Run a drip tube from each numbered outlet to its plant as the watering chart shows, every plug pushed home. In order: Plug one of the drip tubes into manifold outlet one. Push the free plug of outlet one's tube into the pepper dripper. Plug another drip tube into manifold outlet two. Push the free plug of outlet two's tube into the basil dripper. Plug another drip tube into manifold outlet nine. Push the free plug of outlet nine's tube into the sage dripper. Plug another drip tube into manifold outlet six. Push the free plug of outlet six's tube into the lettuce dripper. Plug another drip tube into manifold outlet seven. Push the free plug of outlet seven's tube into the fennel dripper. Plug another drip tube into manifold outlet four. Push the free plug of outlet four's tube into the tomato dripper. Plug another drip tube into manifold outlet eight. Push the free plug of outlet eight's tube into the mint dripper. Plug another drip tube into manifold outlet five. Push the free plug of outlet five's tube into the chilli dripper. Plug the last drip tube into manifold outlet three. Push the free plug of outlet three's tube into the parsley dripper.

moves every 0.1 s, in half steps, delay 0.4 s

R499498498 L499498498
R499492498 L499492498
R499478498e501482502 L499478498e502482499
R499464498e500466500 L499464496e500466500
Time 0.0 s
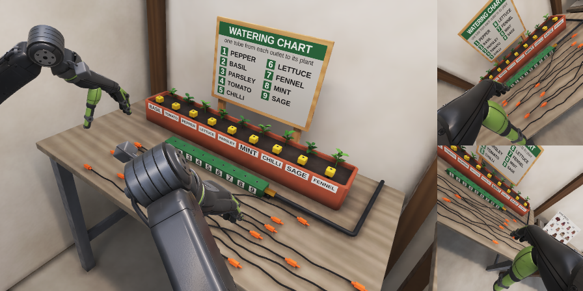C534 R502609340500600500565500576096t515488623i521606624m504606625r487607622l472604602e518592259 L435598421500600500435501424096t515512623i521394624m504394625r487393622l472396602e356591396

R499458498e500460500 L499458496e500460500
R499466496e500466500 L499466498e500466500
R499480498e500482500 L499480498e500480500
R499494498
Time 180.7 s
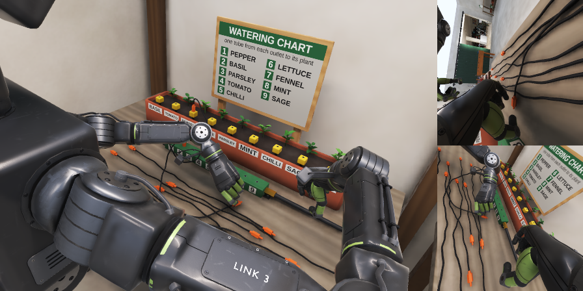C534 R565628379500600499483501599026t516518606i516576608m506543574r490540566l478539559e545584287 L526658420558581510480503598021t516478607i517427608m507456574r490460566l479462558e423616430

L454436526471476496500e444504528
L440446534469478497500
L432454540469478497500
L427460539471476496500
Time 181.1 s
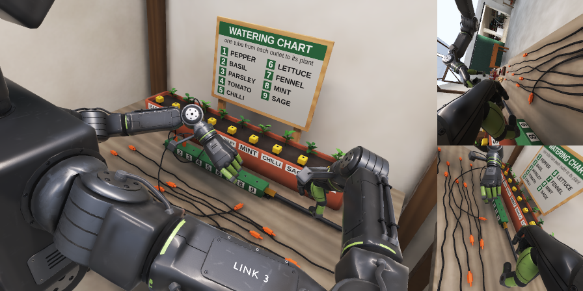C534 R565628379500600499483501599026t516518606i516576608m506543574r490540566l478539559e545584287 L521641423559581503465522591021t516478607i517427608m507456574r490460566l479461559e415616435

L425462540471476496500
L425462540469478497500
L428462541470478499500
L426460542470476499500e422500505
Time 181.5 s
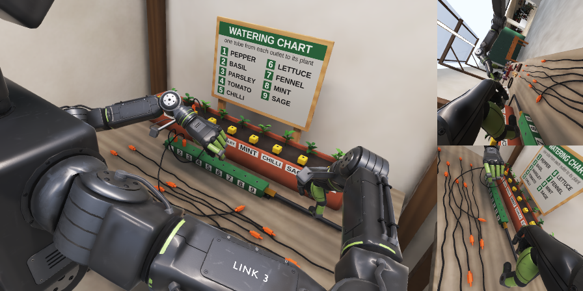C534 R565628379500600499483501599026t516518606i516576608m506543574r490540566l478539559e545584287 L507630431561579495450542576021t516478607i517427608m507456574r490460566l479461559e398619440

L426460542471476496500e421496501
L425462540471478496500
L427462539471478496500
L428462541469476497500
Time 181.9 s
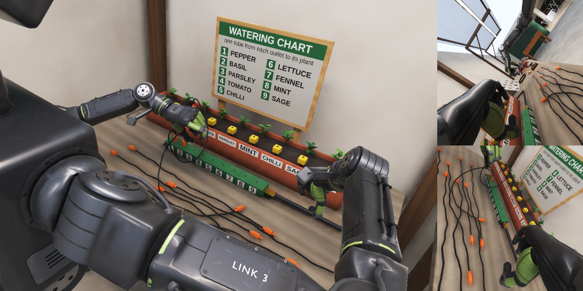C534 R565628379500600499483501599026t516518606i516576608m506543574r490540566l478539559e545584287 L492622440563576488439558554021t516478607i517427608m507456574r490460566l479461559e380621441

L426462542470476499500
L425462540471478498500
L428464537473478496500e430476485
L434466534473478498500
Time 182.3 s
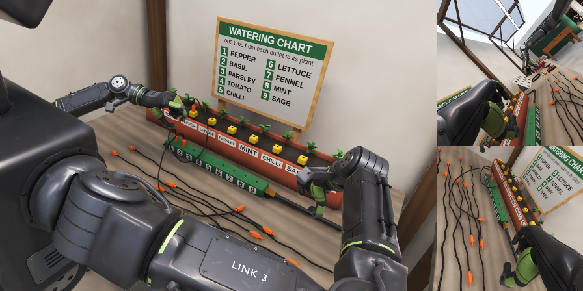C534 R565628379500600499483501599026t516518606i516576608m506543574r490540566l478539559e545584287 L476613449568572483434569528021t516478607i517427608m507456574r490460566l479461559e363619439

L449474529478484500500
L466482518487490499500
L484490508493496498500
L494496502
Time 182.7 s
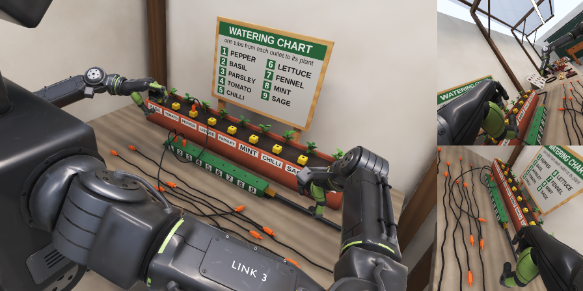C534 R565628379500600499483501599026t516518606i516576608m506543574r490540566l478539559e545584287 L461605457572567481432574501021t516478607i517427608m507456574r490460566l479461559e347614436

L497498499500500500500
hold
hold
hold
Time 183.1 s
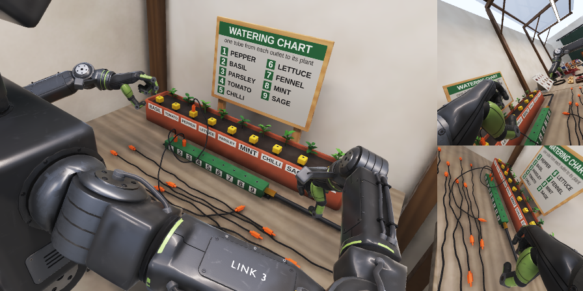C534 R565628379500600499483501599026t516518606i516576608m506543574r490540566l478539559e545584287 L457603459573565479433574493021t516478607i517427608m507456574r490460566l479461559e344613435

Lt501501501i500499502
Lt501505508i498493510
Lt501517516i498480517
Lt501527516i499474514
Lt499528508i501479506
Lt499517501i501488500
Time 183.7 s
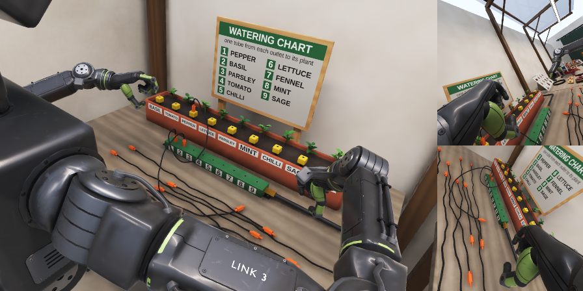C534 R565628379500600499483501599026t516518606i516576608m506543574r490540566l478539559e545584287 L456603459573565480433574493022t517479607i516427609m507456574r490460566l479461559e343613435

Lt498508499i501494499
Lt498503499i500497499
hold
hold
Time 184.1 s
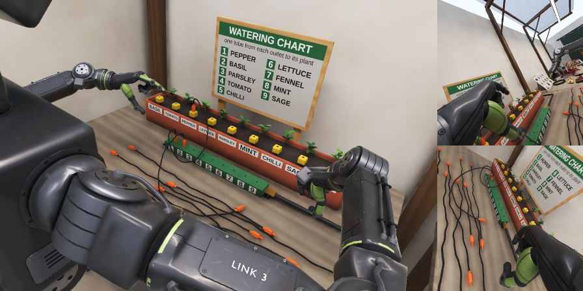C534 R565628379500600499483501599026t516518606i516576608m506543574r490540566l478539559e545584287 L456603459573565480433574493064t517507624i515399625m507456574r490460566l479461559e343613435

hold
hold
R478498515500492500500 Lt500488502i500515502
R454500535500484500500 Lt500485502i500518502
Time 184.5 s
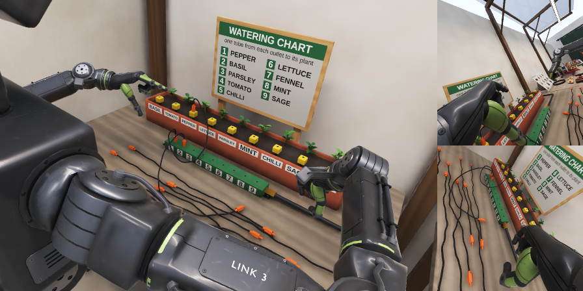C534 R565628379500600499483501599026t516518606i516576608m506543574r490540566l478539559e545584287 L456603459573565480433574493072t515512623i515395624m507456574r490460566l479461559e343613435

R434500551500476500500 Li500516501
R421502561500470500500e512520558 L498500501i500512500
R414506566500468500500e511520567 Lt500495500i500512500
R416512565500468500500 Lt500496499i500512500
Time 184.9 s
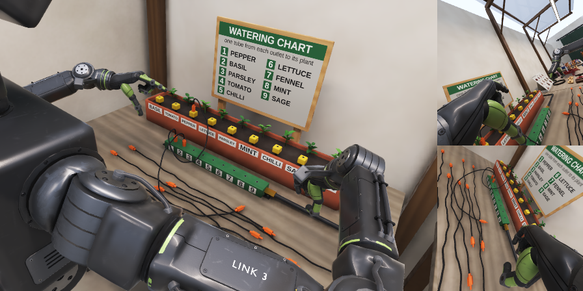C534 R561628383500600499477501597026t516518606i516576608m506543574r490540566l478539559e545585290 L456603459573565480433574493057t515504624i515407625m507456574r490460566l479461559e343613435

R422522558500470500500 Lt500499498i500505500
R433532550502474499500 Lt500493499i500505500
R454552531502482499500 Lt500491500
R476568516500490500500 Lt500490500
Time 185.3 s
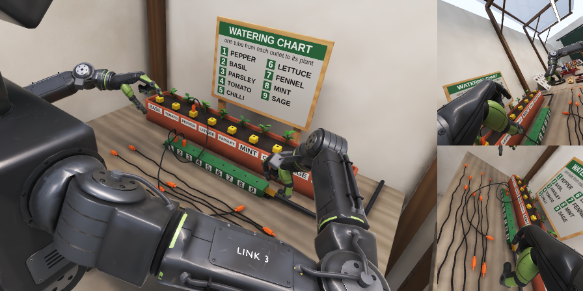C534 R543630397500600499455501589026t516518606i516576608m506543574r490540566l478539559e548590304 L456603459573565480433574493040t515494625i515422625m507456574r490460566l479461559e343613435

R490578506 Lt500499500
R497578499 Lt500497499i500506499m500500499r500500499
R499564498 Lt500496500i500501500m499500500
R499546498e496512500 Lt500495500
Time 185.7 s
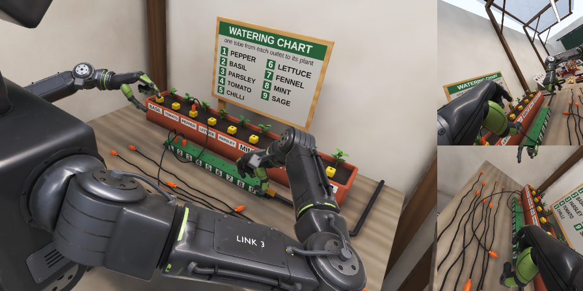C534 R533641405500600499443501582026t516518606i516576608m506543574r490540566l478539559e546597313 L456603459573565480433574493029t515486625i515427625m507456574r490460566l479461559e343613435

R499526498 Lt500499500m500500501
R501508497 Lt500495499i500504499m500500499
Lt500498500i500499500m501500500r500500501
R499498498
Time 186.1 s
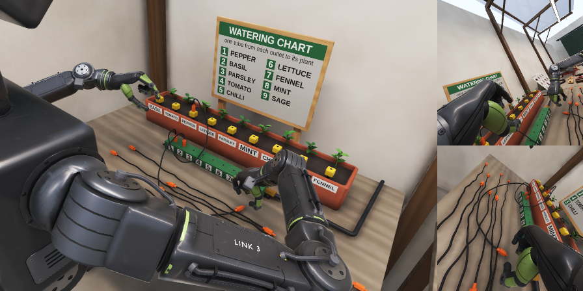C534 R533656405500600498442501582026t516518606i516576608m506543574r490540566l478539559e545602313 L456603459573565480433574493024t515482625i515429625m506457574r490460566l479461559e343613435

Lm500500501
hold
hold
R496508506t501505500i501495500
R494520513
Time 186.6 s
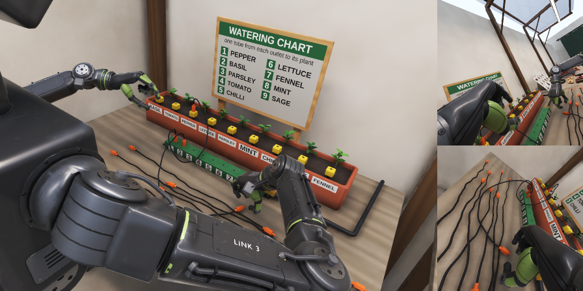C534 R533657405500600499442501582026t516518606i516576608m506543574r490540566l478539559e545602313 L456603459573565480433574493022t515479624i516427625m507457574r490460566l479461559e343613435

R496530517i501495500
R496532519i500495500
R497532514i500495500
R498528505t499496500i500495500
R498520501i500495500
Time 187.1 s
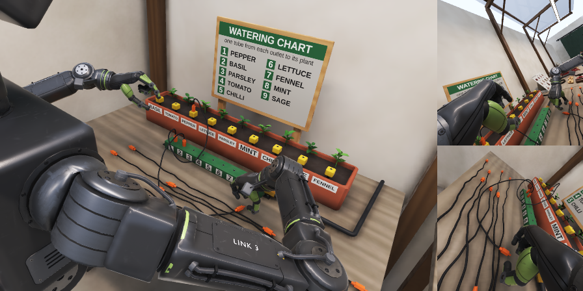C534 R532661407500600498442501582020t517522606i517572607m506543574r490540566l478539559e544605316 L456603459573565480433574493022t515480625i516427625m506457575r490460566l479461559e343613435

R500512500i500495500
R499506498t500498500i501495500
Ri500495500
Ri500496501
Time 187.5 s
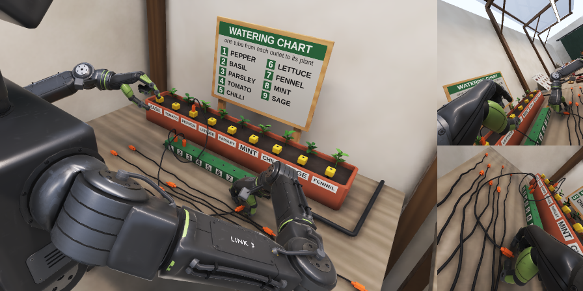C534 R532668410500600498442501582018t517522606i517566608m506543574r490540566l478539559e542608319 L456603459573565480433574493022t515480625i516427625m506457575r490460566l479461559e343613435

Ri500496500
Ri500495500
Ri501495500
Ri501496501
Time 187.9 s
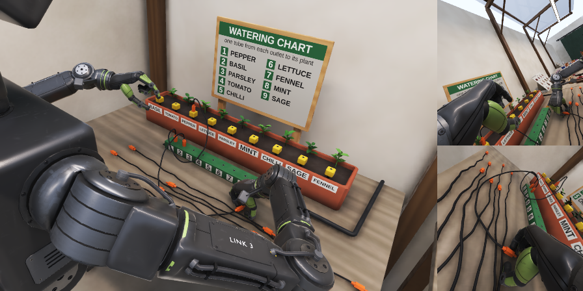C534 R532669410500600499442501582018t516519606i518560607m507543574r490540566l478539559e542608319 L456603459573565480433574493022t515480625i516427625m506457575r490460566l479461559e343613435

Ri501496500
Ri500496500
Ri500496500
Rt500502500i500499500
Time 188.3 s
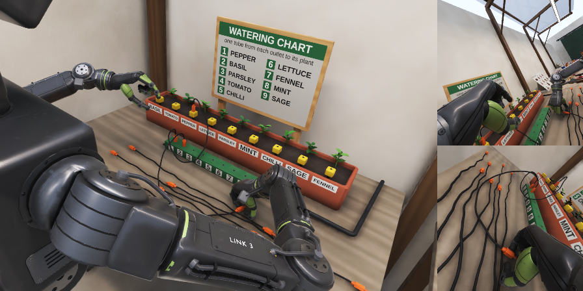C534 R532669410500600499442501582016t516519606i519555607m507543574r490540566l478539559e542608319 L456603459573565480433574493022t515480625i516427625m506457575r490460566l479461559e343613435

Rt500506499i500497498m500500498r500501498l501500499
Rt501509498i501495497m500500497r500500497l501500497
Rt501509498i501494497m500500497
Rt501507499i501494498m500500497r500500497
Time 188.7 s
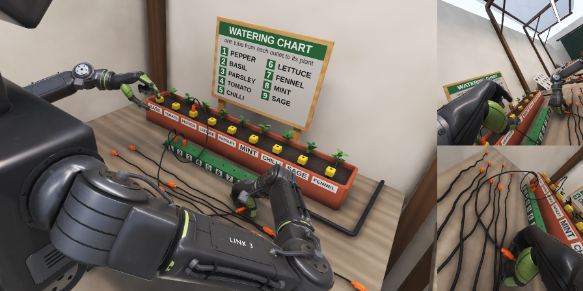C534 R532669410500600499442501582013t516519606i519551607m507543574r490540566l478539559e542608319 L456603459573565480433574493022t515480625i516427625m506457575r490460566l479461559e343613435

Ri501493497m500500497r500500497l501500498
Rm500500497l501501498
Rt500504498m500500497r500500497l500500498
Rm500500497l500500498
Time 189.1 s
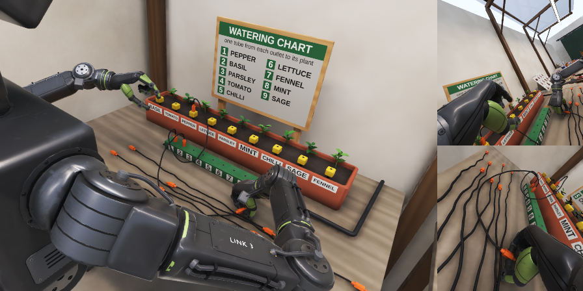C534 R532669410500600499442501582005t517527606i520550606m507543571r490540563l479539557e542608319 L456603459573565480433574493022t515480625i516427625m506457575r490460566l479461559e343613435

hold
Ri500492495m500500497r500501497l500501498
hold
hold
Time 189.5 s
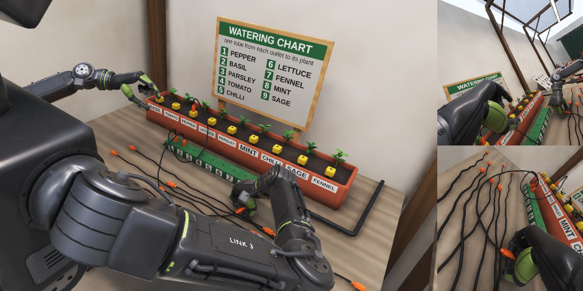C534 R532669409500600499442501582004t517528607i521550607m507544567r490540560l479540555e542608319 L456603459573565480433574493022t515480625i516427625m506457575r490460566l479461559e343613435

Rm500501499r499501499l500501499
hold
hold
R498494501m500501499r500501499l500501499
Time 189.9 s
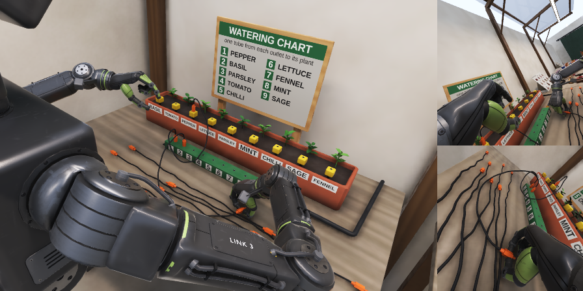C534 R532669409500600499442501582004t517528607i520550607m507544564r490541557l479541552e542608319 L456603459573565480433574493022t515480625i516427625m506457575r490460566l479461559e343613435

R498484501
R491464505500502504500
R482444509497504510500
R471426513492506514500
R460416520490508519500
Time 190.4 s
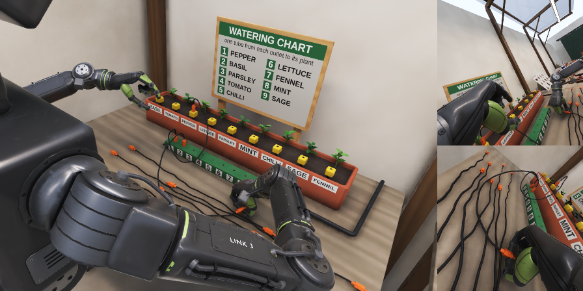C534 R532668410500600498442501582005t516528607i520550608m507545563r490542556l478542551e542608319 L456603459573565480433574493022t515480625i516427625m506457575r490460566l479461559e343613435

R449416529489510521500e504476539
R440424532487510522500e501478547
R428436537488510524500e493488554
R420448542488510524500e488494556
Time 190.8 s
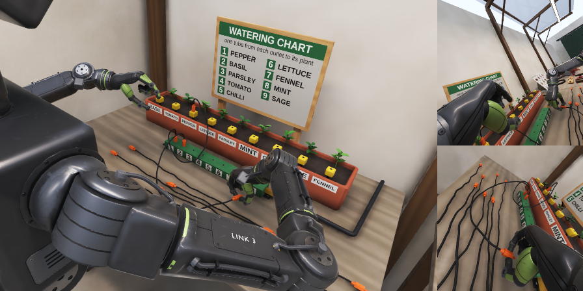C534 R526653413490599494446500584005t516528607i520550608m507545562r490542556l478542551e543604322 L456603459573565480433574493022t515480625i516427625m506457575r490460566l479461559e343613435

R416452543488510524500
R416452543489510521500
R416452543489510521500
R415452542490510523500 L500498496
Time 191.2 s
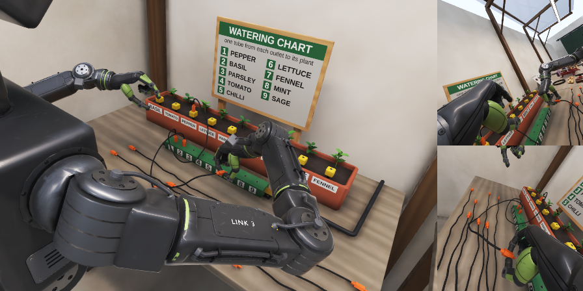C534 R510639421472595487453499588005t516528607i520550608m507545562r490542556l478542551e542601333 L456603459573565480433574493022t515480625i516427625m506457575r490460566l479461559e343613435

R415454542490510523500 L503498486
R418454543489510521500 L507500474
R421456539489510521500 L512504459
R428460535490510519500e472490545 L515508449
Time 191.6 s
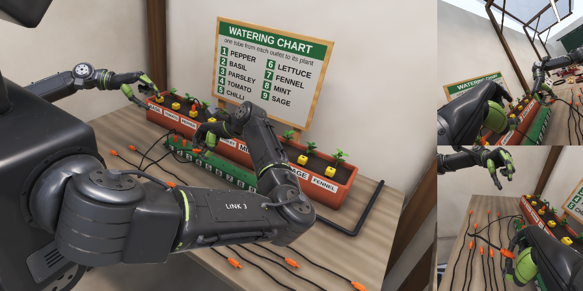C534 R491629431456588481460500592005t516528607i520550608m507545562r490542556l478542551e538600346 L456603459573565480433574493022t515480625i516427625m506457575r490460566l479461559e343613435

R447470525494508513500e481488533 L515506451
R469480514497504510500 L514506460
R487490505 L511504474
R497496499t502503497r500501500 L507502484
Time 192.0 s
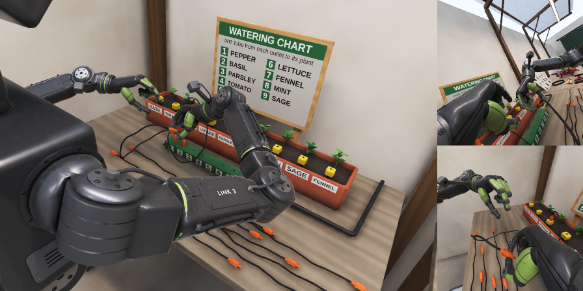C534 R473619441441578478467502594005t516528607i520550608m507545562r490542556l478542551e531599358 L459605452573565480433574493022t515480625i516427625m506457575r490460566l479461559e342613434

hold
hold
hold
hold
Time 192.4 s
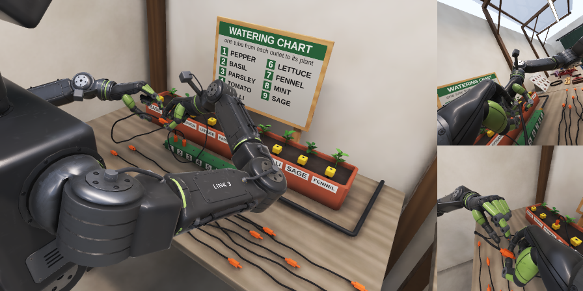C534 R468617443438575478469502595005t516528607i520550608m507545562r490542556l478542551e529598361 L461606446573565480433574493022t515480625i516427625m506457575r490460566l479461559e341613434

hold
R502498495 L503498497
hold
hold
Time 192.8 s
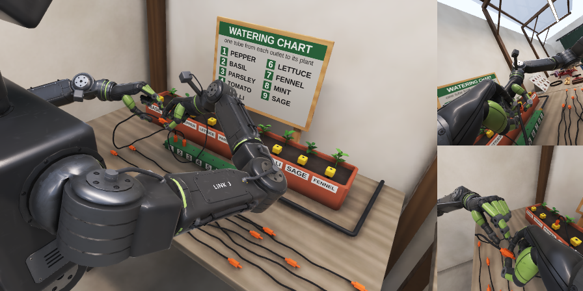C534 R468617443438575478469502595005t517528607i520550608m507545562r490543556l478542551e529598361 L461606446573565480433574493022t515480625i516427625m506457575r490460566l479461559e341613433

hold
R501498497
hold
hold
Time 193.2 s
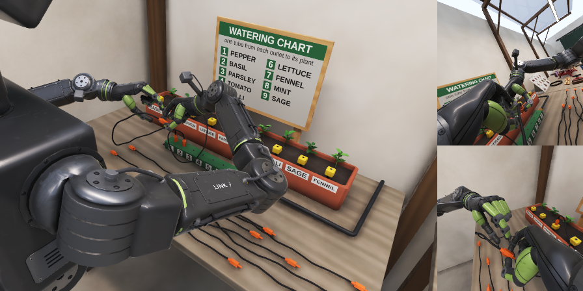C534 R468617443438575478469502595005t517528607i520550608m507545562r490543556l478542551e529598360 L461606446573565480433574493022t515480625i516427625m506457575r490460566l479461559e342613434

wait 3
L508502488505504502500t500494500i500505500
Ri501491494 L516506481512508504500
L524506478516512507500i499505500
L524508480519514510500
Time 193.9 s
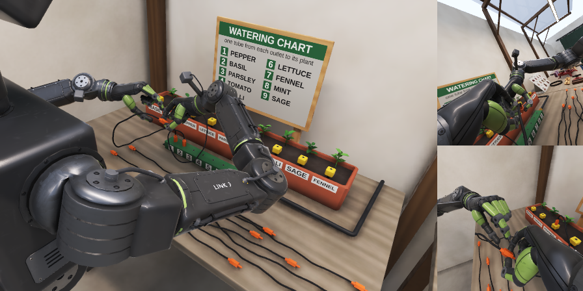C534 R469617443438575478469502595005t517528607i520550608m507545562r490543556l478542551e529598360 L461606446573565480433574493022t515480625i516427625m506457575r490460566l479461559e342613434

L519508488518512508500t500496499i500505499m500500499r500500499
L510504494513510506500t499497500i500503500m500500499
L505500496508506503500t500495499i501505499
Lt500501500i500499500m500500501
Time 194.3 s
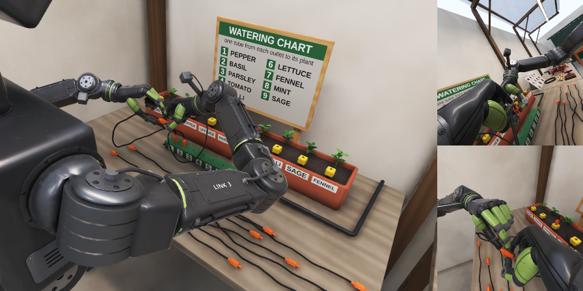C534 R469617443438575478469502595005t518528607i519550607m507545562r490543556l478542551e529598360 L465608443568571481429570507014t516474625i515432626m506457575r490460566l479461559e347613437

Lt500496499i500505499m500499500
Rt499503498 Lt499501501i499499501m500500501r500500501
L501498497t500501501
hold
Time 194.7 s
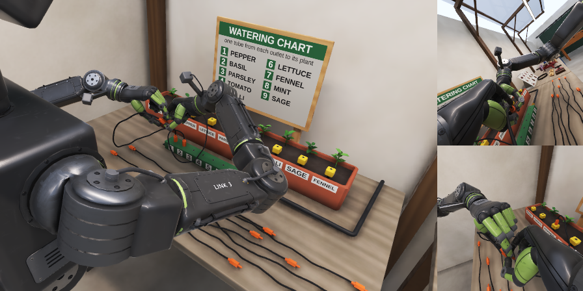C534 R469617443438575478469502595005t518528607i519550607m507545562r490543556l478542551e529598361 L467609442565574483428568514009t515470624i516436625m506457574r490460566l479461559e350613438

Lt500501500i500499500
hold
hold
Lt500494500i501506500
hold
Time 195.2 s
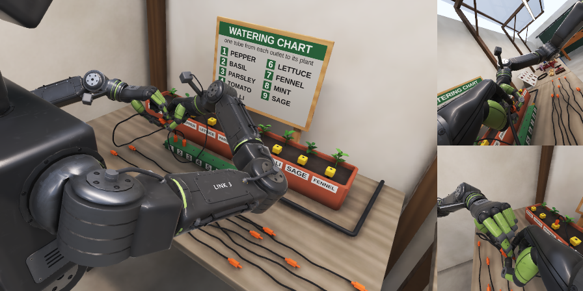C534 R469617443438575478469502595005t517528607i519550607m507545562r490543556l478542551e529598361 L467610442566574483428568514010t515471625i515435626m506457574r490460566l479461559e350613438

Li500506500
Lt500499500i500506500
Li500506500
Lt501494498i501505498m500500499r500500499
Lt501485495i502511495m500500497r500500497l500500498
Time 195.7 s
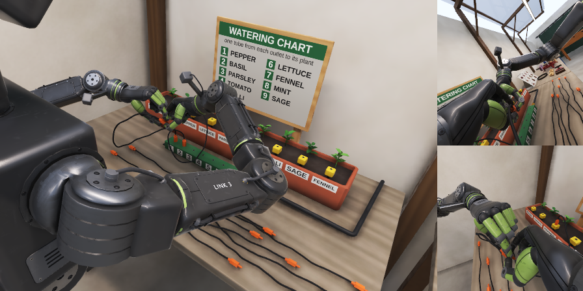C534 R469617443438575478469502595005t517528607i519550607m507545562r490543556l478542551e529598360 L467609442566574483428568514004t515467625i516440626m506457575r490460566l479461559e350613438

Lt502478492i503517492
Lt502479492i503519492m500500497r500500497l501500497
Lm500500497r500500497
Lm500500497l501499498
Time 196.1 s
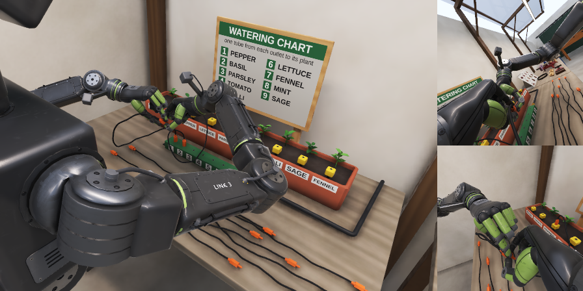C534 R469617443438575478469502595005t517528607i519550607m507545562r490543556l478542551e529598360 L467609442566573483428568514002t515467625i516443626m506457574r490460566l479461559e350613438

Lm500500497r500500497l500500498
Lm500500497r500500497l500500498
hold
Lt502481493m500500497r500499497l500499498
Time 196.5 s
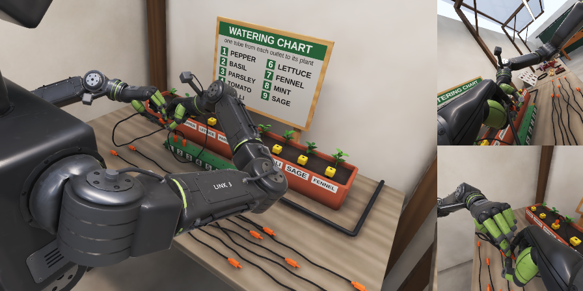C534 R469617443438575478469502595005t517528607i519550607m507545562r490543556l478542551e529598361 L467610442566574483428568514000t515465624i516443625m506456570r490460562l479461556e350613438

Rt500502499i502493495
Rt500501500i501497499 Lm500500497l500499498
Rt500499500i500501500 Lm500500497r499499498l500499498
Rt500497499i500503500
Rt499494501i499505500
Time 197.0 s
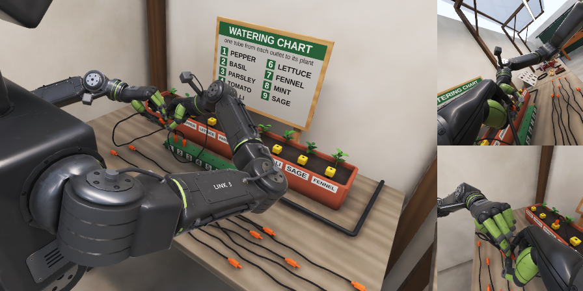C534 R469617443438575478469502595005t517528607i519550607m507545562r490543556l478542551e529598361 L467610442566574483428568514001t515465624i516443625m507456566r491459558l479460553e350613438

Rt498486503i497525499m500499505r500498503l501498502 Lm500499499r500498499
Rt498485505i497525499m500498507r500498506l500499503
Rt499494499i498517499m500499508r500499504l501498506
Rt501503496m500500507r500499503l500499503
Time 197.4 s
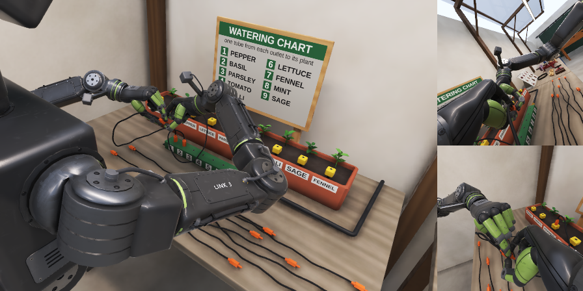C534 R469617443438575478469502595010t517525607i519553608m507545562r490543556l478542551e529598361 L467609442566574483428568514001t515465624i516443625m507456563r490458556l478459551e350613438

Rt501506496i500499501r500500502l501498503
Rm499500503l501499503
Rr500500502
Rr500500502l500500502
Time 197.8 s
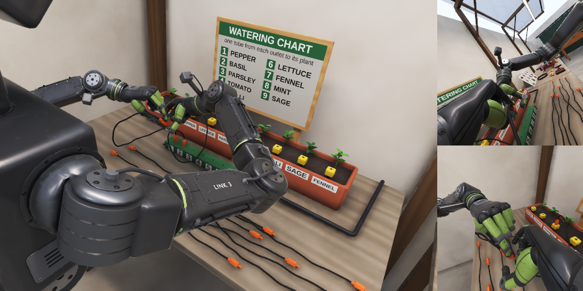C534 R469617443438575478469502595031t515514608i516576607m507544571r490541561l479540556e529598360 L467609442566573483428568514001t515465624i516443625m507455562r490457556l478459551e350613438

Rm500500501r500500502
R503500497r500500502l500500501
R511504500
R520508503 L499498498
R531500507 L493496509497496503500
R538492509 L484496525493490505500e482480503
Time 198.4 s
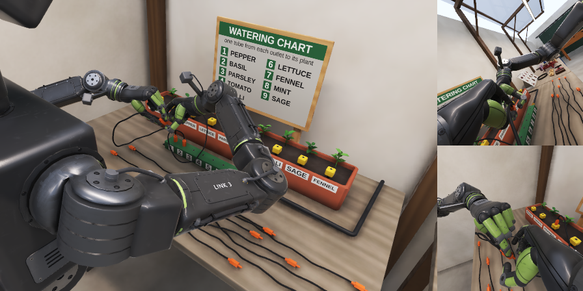C534 R469617443438575478469502595026t516518607i516575608m506544574r490541565l479539559e530598360 L467609442566574483428568514001t515465624i516443625m507455562r490457556l478459551e350613438

R533486507 L471494546488482509500
R523484504 L460492563485476510500
R513486501499502498500 L454490574484472513500
R507492495500504496500 L451490579482470514500
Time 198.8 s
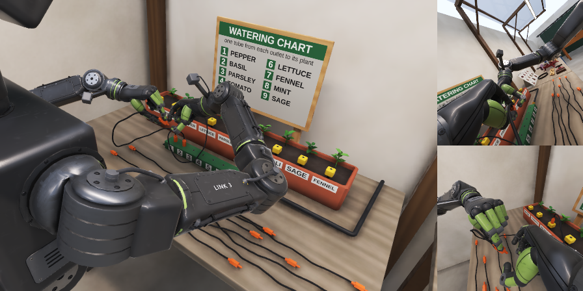C534 R475617445437575478469502595026t516518607i516575608m506544574r490541565l479539559e529598361 L465609445565574483426567510001t515465624i516443625m507455562r490457556l478459551e348611439

R513490489505510490500 L452490581482468514500
R521484483509514484500 L451490579482468514500
R527480481511520479500 L451490579484470515500
R528480478510522475500 L451490579482470515500
